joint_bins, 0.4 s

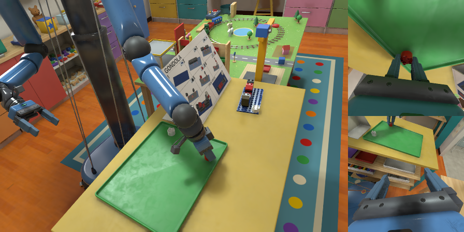R joints -1 -15 108 55 -72 81, 417 -38 166, 33 78 -53, 92 -15 35, 94. L joints 34 27 49 -21 -72 82, 464 567 36, -12 32 -94, -93 -35 0, 31. Torso joints 760. Base. Camera 1035 551 709, -76 -12 -64, -6 99 -12

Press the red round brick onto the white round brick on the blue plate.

128 128 128 128 128 128 255 144 129 160 136 103 65 1 128 128 128 128
